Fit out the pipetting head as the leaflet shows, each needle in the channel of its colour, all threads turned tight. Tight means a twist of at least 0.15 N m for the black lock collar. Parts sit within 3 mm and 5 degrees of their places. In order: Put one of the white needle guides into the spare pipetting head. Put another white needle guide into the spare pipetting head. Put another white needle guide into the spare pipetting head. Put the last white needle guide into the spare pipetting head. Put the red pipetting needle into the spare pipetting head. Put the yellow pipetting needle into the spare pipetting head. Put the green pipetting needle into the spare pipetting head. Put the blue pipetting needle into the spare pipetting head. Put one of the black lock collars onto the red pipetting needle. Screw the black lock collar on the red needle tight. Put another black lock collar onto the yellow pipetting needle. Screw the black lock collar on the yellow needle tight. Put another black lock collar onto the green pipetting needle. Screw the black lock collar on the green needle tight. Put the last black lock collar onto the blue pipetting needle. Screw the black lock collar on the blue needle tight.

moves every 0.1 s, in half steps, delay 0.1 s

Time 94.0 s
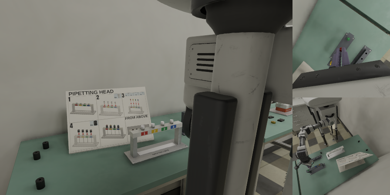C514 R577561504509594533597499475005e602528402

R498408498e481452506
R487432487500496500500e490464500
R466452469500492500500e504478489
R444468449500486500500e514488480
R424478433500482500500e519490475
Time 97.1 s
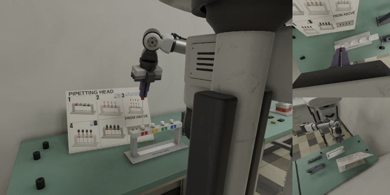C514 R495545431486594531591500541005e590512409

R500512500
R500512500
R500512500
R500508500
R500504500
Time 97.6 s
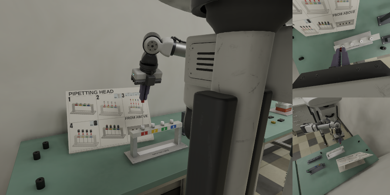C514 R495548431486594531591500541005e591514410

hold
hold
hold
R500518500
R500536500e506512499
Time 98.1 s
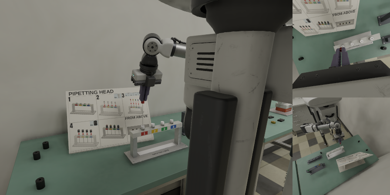C514 R495549431486594531591500541005e591514410

R500550500e508516498
R500552500
R500556498
R500556498
R500556498
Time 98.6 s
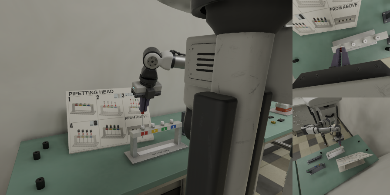C514 R494562431486594531591500542005e592519410

R500554500
R500548500
R500540500500500500519e504512499
R502524500e505502497
Re502504500
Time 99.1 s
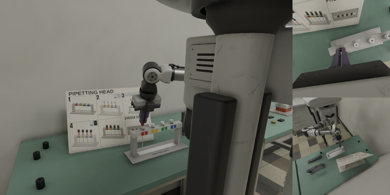C514 R494574431485594531591500542005e593526411

R500500500
hold
hold
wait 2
R502474502
R507448505500502500500
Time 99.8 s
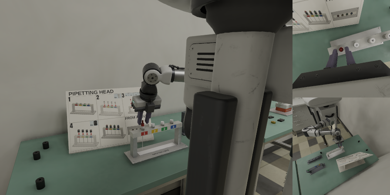C514 R494575431486594531591500542024e593526411

R524430523500506500500e516466480
R545428545500512500500
R566442567500518500500
R577460577500520500500
R582480584500522500500e533504466
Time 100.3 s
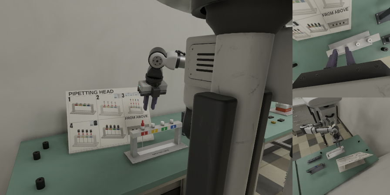C514 R503559439488594532594500535024e598521405

R585490586500524500500e528502469
R587498587500524500500e523506474
R587506585500522500500e516512482
R585514586500522500500e513514487
R585518586500522500500e508512492
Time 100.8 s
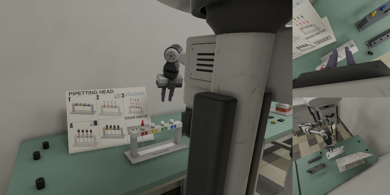C514 R524557461494594533599501515024e605523398

R585524586500522498500e505514497
R582530584502522498500e502518502
R578538581502522500500e496520509
R575546578502522500500e496520509
R566558567500518500500e494526512
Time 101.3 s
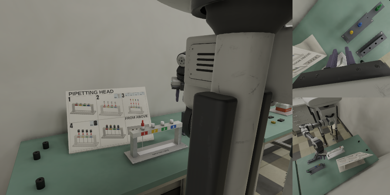C514 R544563480500594533600500498024e606527398

R553566556500514500500e494532512
R530562532502508500500e497530507
R509548514502504500500
R500526502
hold
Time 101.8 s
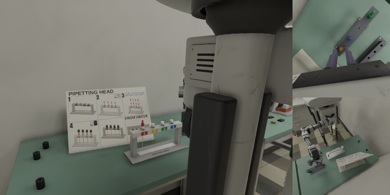C514 R557578493504595532599500485024e605534400

hold
hold
R496500501
R496500501500500500475
hold
hold
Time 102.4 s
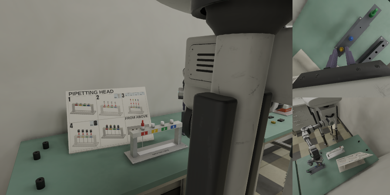C514 R557580493505594533599500485024e605534400

hold
hold
hold
R500496500
R498478500
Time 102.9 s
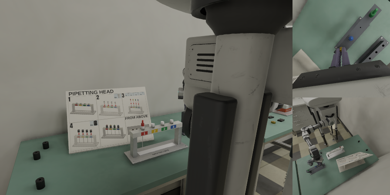C514 R557580493505594533599500485006e605534400

R498452500
R500422498
R500402498e491450504
R500390500e488442503
R498388500e483440506
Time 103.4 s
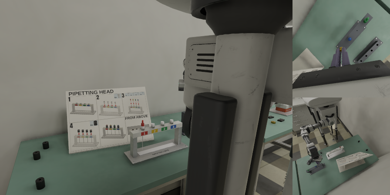C514 R557566493505594533599500485006e604528401

R498388498e480440504
R495390495500498500500e479442505
R481402480500494500500e485450497
R465418461500490500500e492460492
R446440440500486498500e499470486
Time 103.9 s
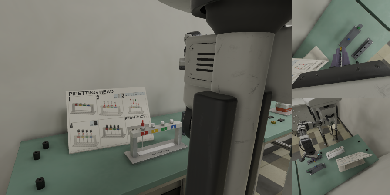C514 R555538492504594533599501487006e599513401

R434460427500484498500e505480485
R427482420500482500500e507488486
R426496416498482500500e510496488
R426506416498480500500e506500492
R424512417498480500500e503502497
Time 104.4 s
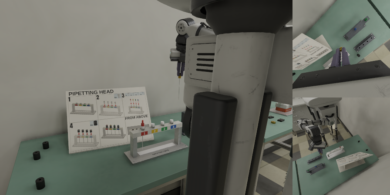C514 R539528474500594533600500501006e600508398

R424520417498482500500e502504500
R426524416498482500500e499506504
R426530418498482500500e496506509
R427536420498480500500e493506514
R430542424500482500500e489508517
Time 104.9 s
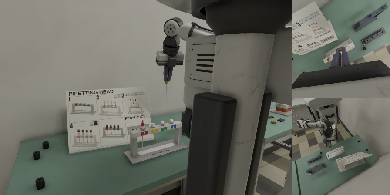C514 R520533453495594533599500517006e600508398

R437546430500484500500e488510519
R454544449498488500500e489512517
R471538470498492500500e496510511
R487524487
hold
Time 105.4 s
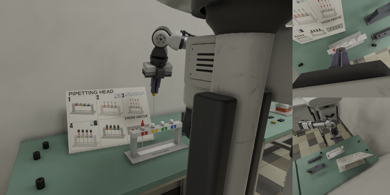C514 R506543438491594532596499529006e597510402

hold
hold
R500502500
R500506500
R500510500
R500512502
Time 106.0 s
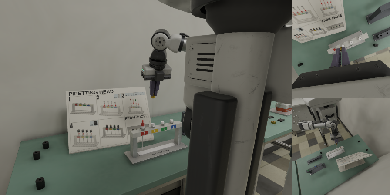C514 R506545437491594531596500530006e597511402

R500512502
R500510500
R500510500
R500512500
R500510500
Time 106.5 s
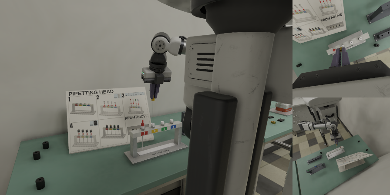C514 R506548437491594531596500529006e598512403

hold
hold
hold
R502516500
R502536500
R500550500e510522500
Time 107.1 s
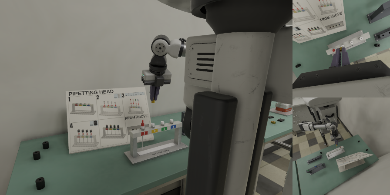C514 R506551437491594531596499530006e598514403

R500554500e508522500
R500554500e508522500
R500556500e509528502
R500556500e505528503
R502554500e506526501
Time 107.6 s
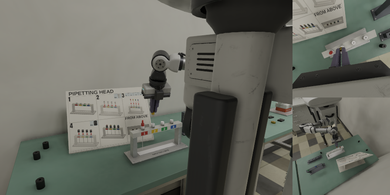C514 R506565437491594531596500530006e600520403

R502548500e508520498
R500540500500500500518
R500522500
R500508500
hold
